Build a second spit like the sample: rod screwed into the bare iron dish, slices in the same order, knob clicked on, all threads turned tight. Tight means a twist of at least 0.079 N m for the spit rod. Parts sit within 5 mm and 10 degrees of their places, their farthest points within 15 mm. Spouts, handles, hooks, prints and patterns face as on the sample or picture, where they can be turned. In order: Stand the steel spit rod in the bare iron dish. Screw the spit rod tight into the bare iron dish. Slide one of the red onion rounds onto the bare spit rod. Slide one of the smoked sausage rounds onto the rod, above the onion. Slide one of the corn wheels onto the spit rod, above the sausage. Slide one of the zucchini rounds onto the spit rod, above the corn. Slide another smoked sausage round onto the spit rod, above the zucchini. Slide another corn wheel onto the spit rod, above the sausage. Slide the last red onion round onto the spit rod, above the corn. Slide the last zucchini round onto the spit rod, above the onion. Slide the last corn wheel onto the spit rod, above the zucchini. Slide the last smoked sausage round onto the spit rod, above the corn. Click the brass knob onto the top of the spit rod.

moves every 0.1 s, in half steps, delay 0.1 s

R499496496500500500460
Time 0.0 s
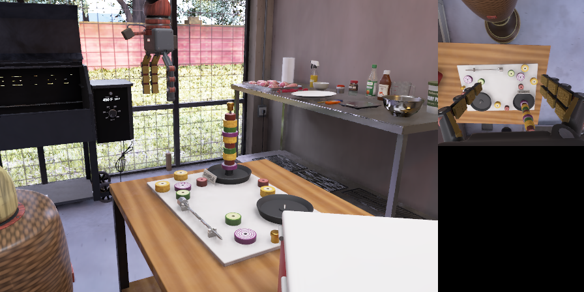C517 R462542496501600500450500586132e390436428

R502504493500494500460
R506518488501486502460
R512536480501476502500
R520550474502464499500
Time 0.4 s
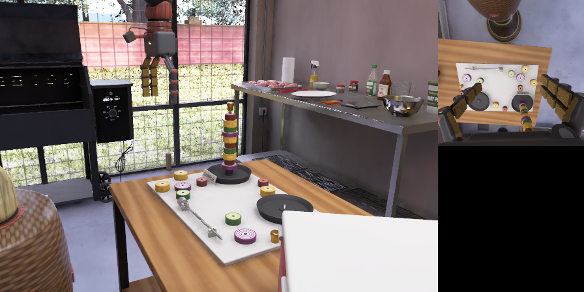C517 R463545495500600500444500583132e391436428

R524560469502458499460
R524562466502456499460
R524562466500454500460
R525562467499454498460
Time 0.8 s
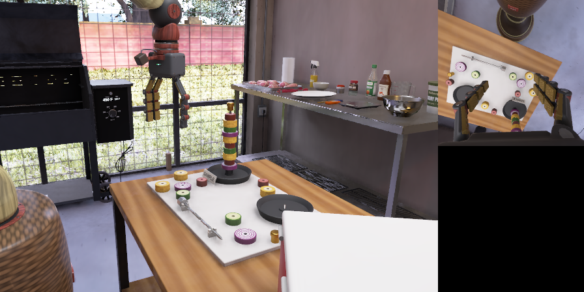C517 R468558489500600501421499561103e396438430

R525562467500456497460
R525562467502456499460
R526562465502454499460
R526562465500454497460
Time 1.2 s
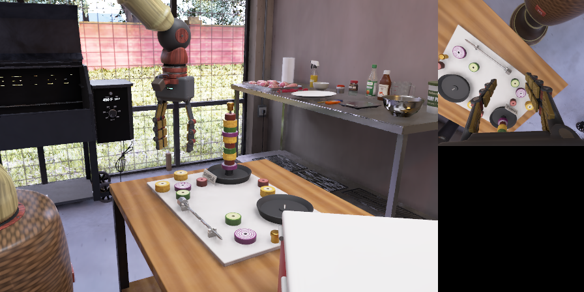C517 R474572482499600501405499531066e403441433

R526560465499454498468
R526560465500454500500
R527560466502456499500
R526562465500456497500
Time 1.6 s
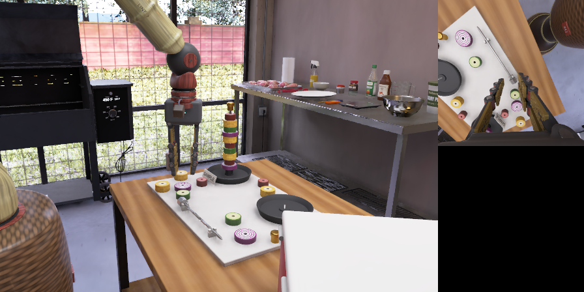C517 R480586475499600501400499497031e412445436

R526560465500454497500
R526558465500454500500
R524552469500460500500
R520544474500466497500
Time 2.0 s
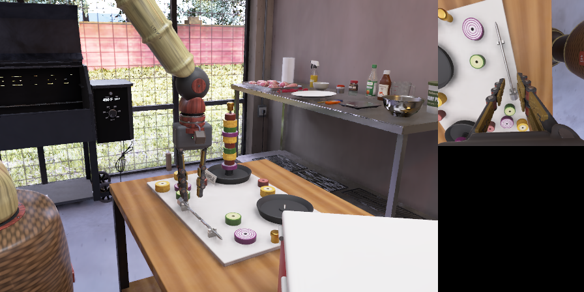C517 R486600468499600500407499464030e423451438

R512528480500476497500
R505510491
hold
R499498498499500498500
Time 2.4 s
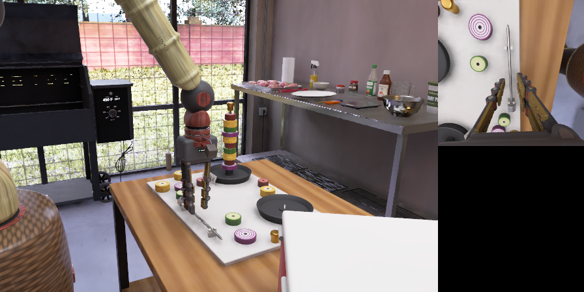C517 R488605465500600500413500451030e428455438

hold
hold
R499496498
hold
hold
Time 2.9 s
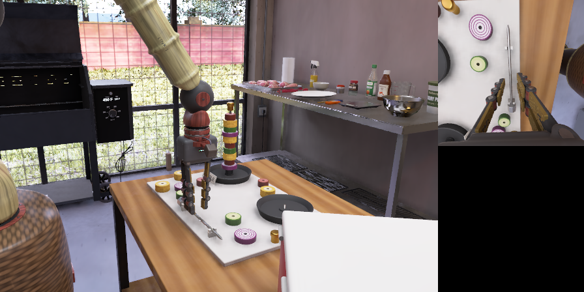C517 R488605465500600500413500451030e428455438

R498494497
R498492497
R498494497
hold
hold
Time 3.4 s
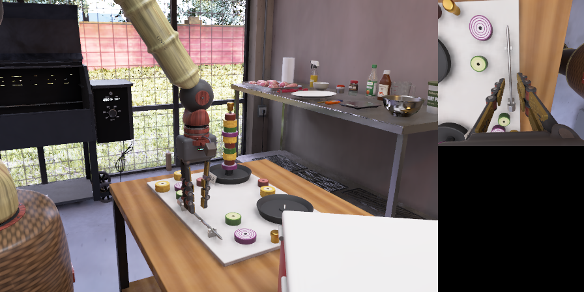C517 R488605465500600500413500451030e428454438

R497514500500500500496
R497528500
R497532500
R498526501
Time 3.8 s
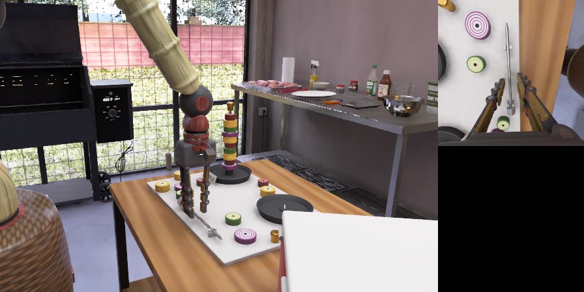C517 R488609465500600500413500451030e430456439

R497522500
R499518498502500499474
R499516498
R499514498
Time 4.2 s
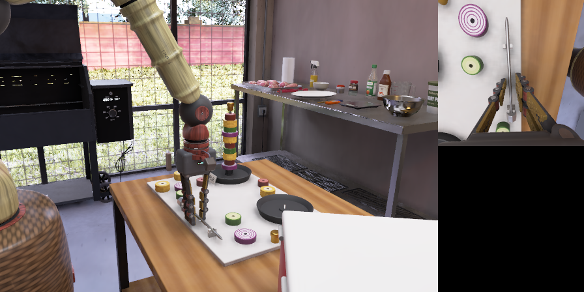C517 R488614466500600500413500451019e433459440

R498508497
hold
hold
R495504497
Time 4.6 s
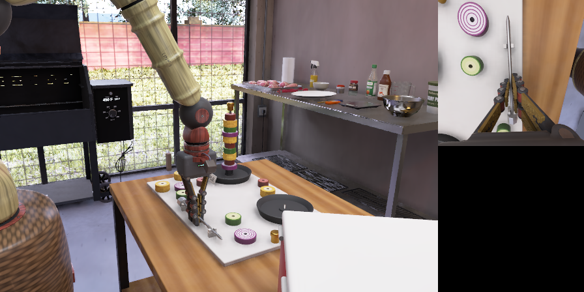C517 R488615466501600500413501451006e434460441

hold
hold
hold
R495482497
R498458497497498500500
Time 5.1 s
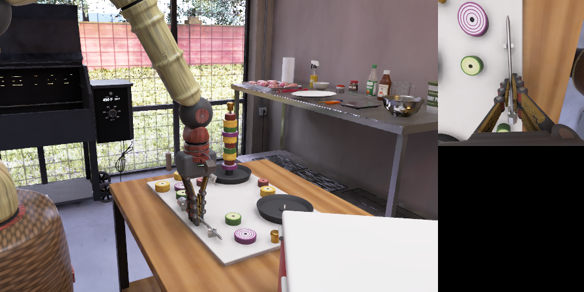C517 R488615466501600500413501451006e434460441

R510432500489494496500
R528420503481490489500
R543432509472484484500
R551450510467480478500
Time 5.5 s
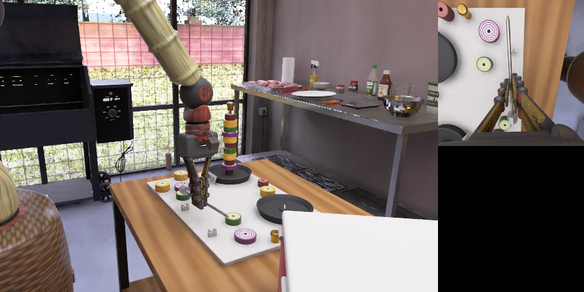C517 R492602466506599491415500447006e427455440

R557462511465480474500
R557464511465480472500
R557464511466480470500
R554466511468480469500
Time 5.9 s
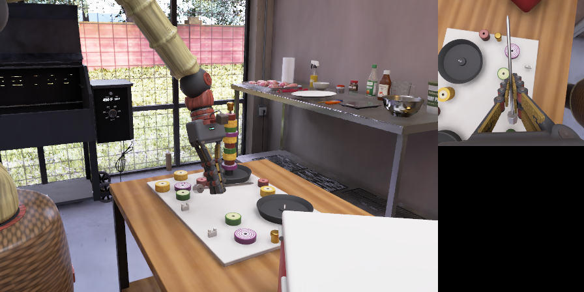C517 R504594469526591469424499435006e425456448

R554468511470478468500
R556470509471478467500
R557470511473480465500
R556474512473480465500
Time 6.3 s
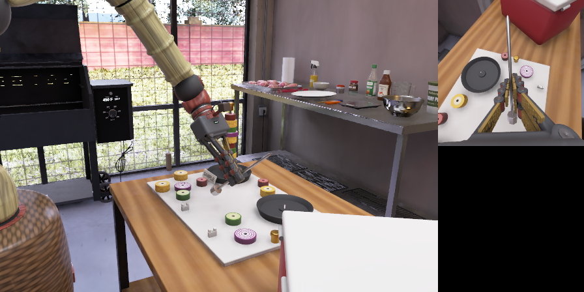C517 R515588472551574456435500424006e425460455

R556476512474478464500
R556476512476478463500
R556476512477478462500
R554478513477478462500
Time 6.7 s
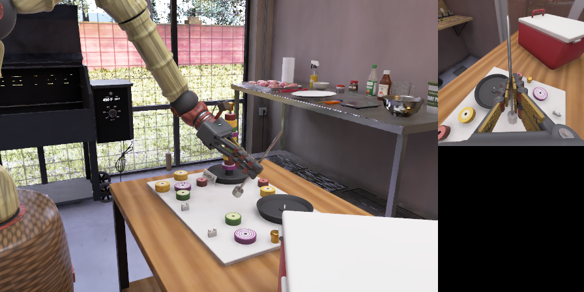C517 R527584475574549454447500415006e427467461

R554480513480478462500
R554482513482478461500
R554486513483478460500
R548494513485480461500
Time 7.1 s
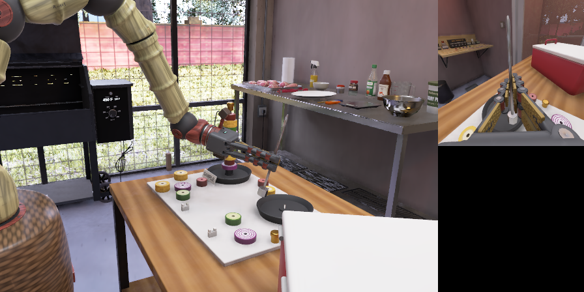C517 R539580478590520461460500408006e432477466

R535508508489484470500
R521520504495490481500
R507514499498494491500
hold
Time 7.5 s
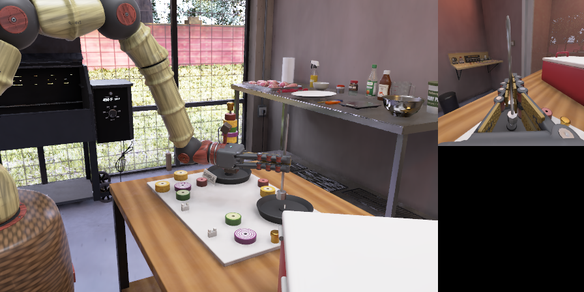C517 R546583480595501469469500405006e440490468

hold
hold
hold
hold
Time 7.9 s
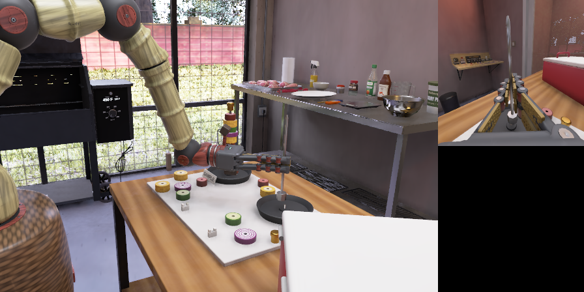C517 R546583480595501470470500405006e440491468

R503498498
hold
hold
R499496496
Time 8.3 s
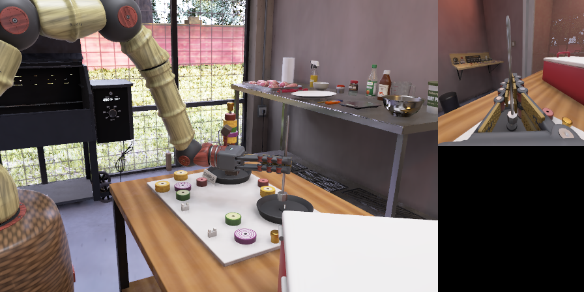C517 R546583480595501470470500405006e441491468

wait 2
R504506499
R506512501
R504510499
hold
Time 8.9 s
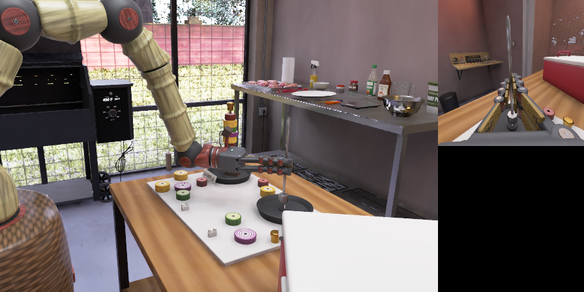C517 R547585481595501470470500405006e442493469

hold
hold
hold
hold
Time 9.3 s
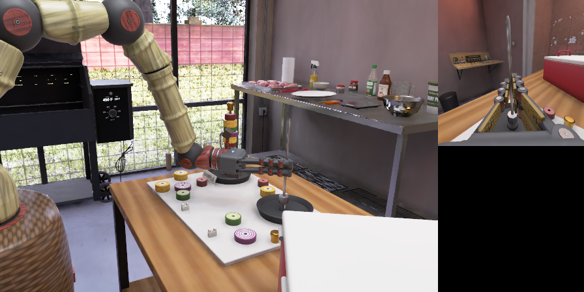C517 R547585481595501470470500405006e442493469

R499496498
hold
hold
R498496497
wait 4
R500498497
R502500496
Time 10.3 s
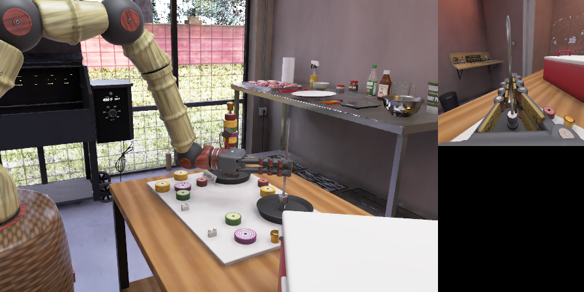C517 R547585481595501470470500405006e442493469

R503502495
R505502496
R505504496
R503504495
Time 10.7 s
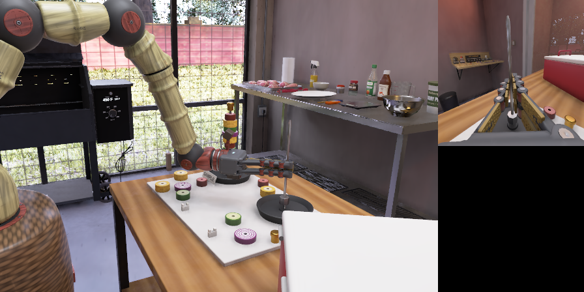C517 R548586481595501470470500405006e442494469

R501506494
R498508497
R496510498
R496508498
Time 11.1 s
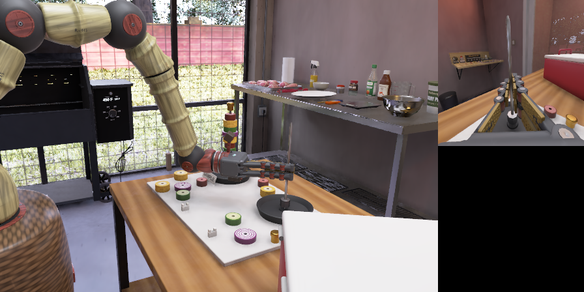C517 R549588480595501470470500405006e443496469

hold
R499502498
hold
hold
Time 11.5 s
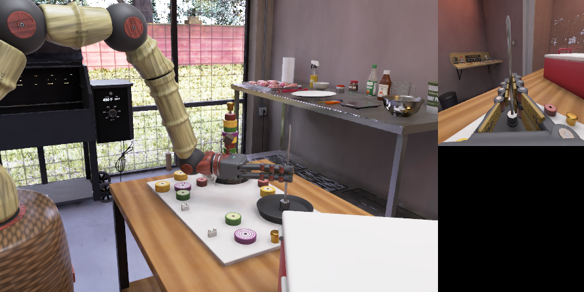C517 R548589481595500470470500405006e444497470

R499500498500500500524
hold
R499498498
R499498498500500503500
R499490498503496513500
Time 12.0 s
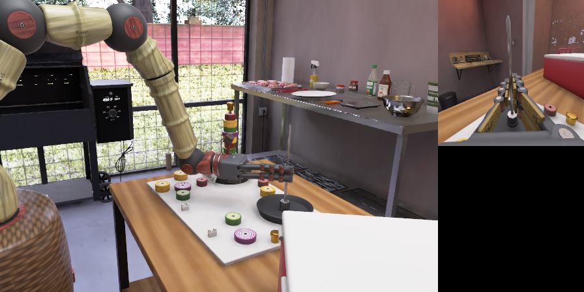C517 R548589481595500469469500405007e444497470

R499478496509492524500
R497466492511490537500
R495464494512488547500
R498460497513486551500
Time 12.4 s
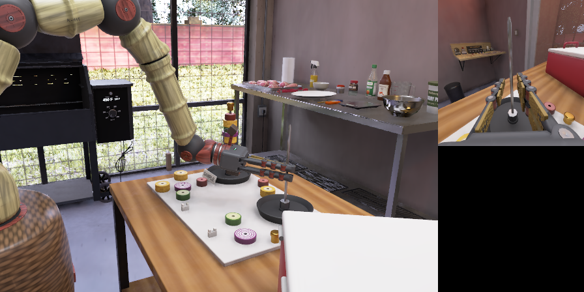C517 R548587481595517474474500403030e439485464

R499462498511486553500
R499462498511486553500
R497464500510488551500
R497466500506488543500
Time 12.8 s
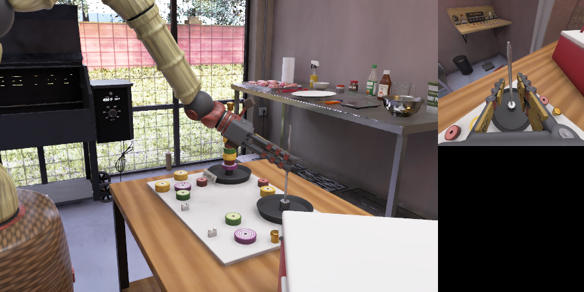C517 R548579480584553486484500401030e431464451

R497472500504490535500
R498478497504492530500
R498478497502492529500
R499478496501492527500
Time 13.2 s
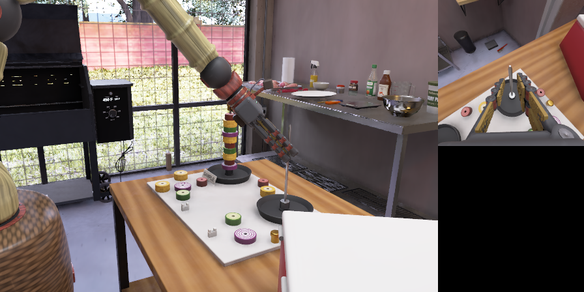C517 R547573480567574495492500400030e430454445

R499480498500492528500
R498480497501494530500
R498480497501492537500
R496478498500488546492
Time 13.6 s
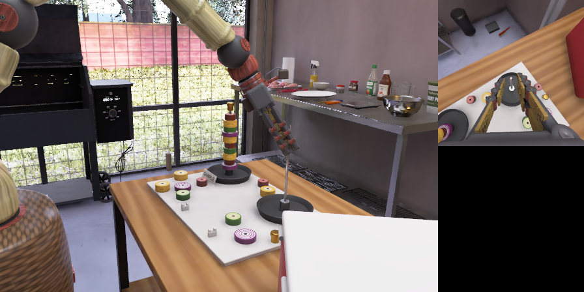C517 R547568480551586498497500400030e433451442

R496484501500484551500
R496490501499484554500
R496496498497486548500
R498496497495490539500
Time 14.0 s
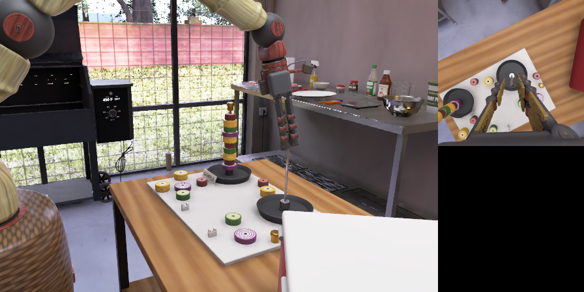C517 R547565480519598502507500400029e443458442

R493498495497494525500
R492498496
hold
hold
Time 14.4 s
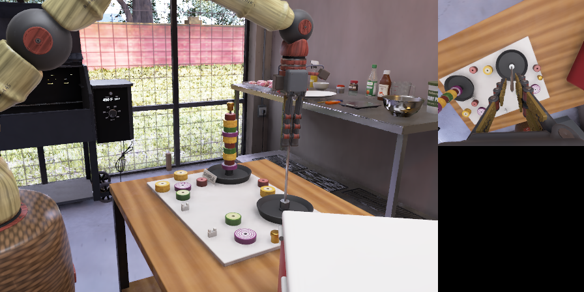C517 R547565480500600501512501401022e452466443

hold
hold
hold
R497500500
